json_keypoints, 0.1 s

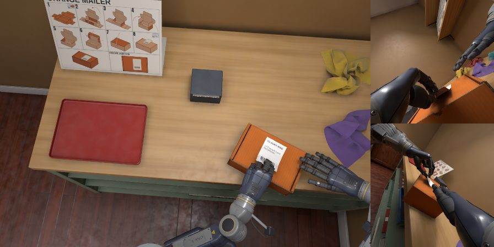R 516 -197 925, 9 37 -93, 22 90 38, 30, tips 55 104 74, 27 143 97, 4 154 102, -17 144 98, -40 123 85. L 486 -13 969, 80 -11 -59, -58 8 -81, 0, tips 16 -41 123, 23 -51 125, 7 -52 124, -10 -43 56, -22 -42 50. Base. Camera 191 168 1941, 32 12 -94, 37 -93 1
{"right": {"points": [504.9, -241.5, 1036.3, 510.5, -219.6, 915.9, 521.4, -175.1, 934.7], "thumb": [55.5, 103.8, 74.3], "index": [27.0, 143.2, 97.3], "middle": [4.4, 153.6, 101.7], "ring": [-17.3, 144.2, 97.9], "little": [-40.2, 122.9, 85.4]}, "left": {"points": [389.8, 0.9, 1039.4, 480.4, -11.9, 961.1, 492.0, -13.5, 977.3], "thumb": [15.5, -40.7, 122.8], "index": [23.4, -51.3, 124.8], "middle": [6.6, -52.0, 124.1], "ring": [-9.9, -42.9, 56.0], "little": [-21.8, -41.8, 50.4]}, "base": [0.0, 0.0, 0.000]}

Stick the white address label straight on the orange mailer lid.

{"right": {"points": [505.5, -241.3, 1036.5, 511.1, -219.4, 916.1, 522.1, -174.9, 934.9], "index": [27.1, 143.3, 97.1], "middle": [4.3, 153.0, 102.3], "ring": [-17.3, 144.3, 97.7]}, "left": {"points": [389.0, 0.1, 1036.7, 479.5, -12.7, 958.2, 491.1, -14.3, 974.4], "thumb": [15.8, -51.8, 118.7], "index": [21.9, -45.1, 122.3], "middle": [5.9, -46.3, 121.2], "ring": [-10.1, -43.1, 55.9], "little": [-21.5, -41.9, 50.3]}}
